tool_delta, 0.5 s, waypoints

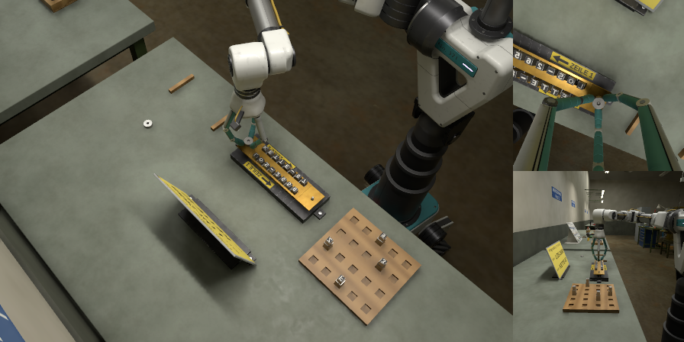R -19 1036 721, 0 100 0, -65 0 76, 20, tips 0 -16 199, 14 8 200, -15 8 200. Base. Camera 1090, 0 85 52, 100 0 0

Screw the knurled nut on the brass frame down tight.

R500500500500500500514t500494500i507504500m495503500 B500500500
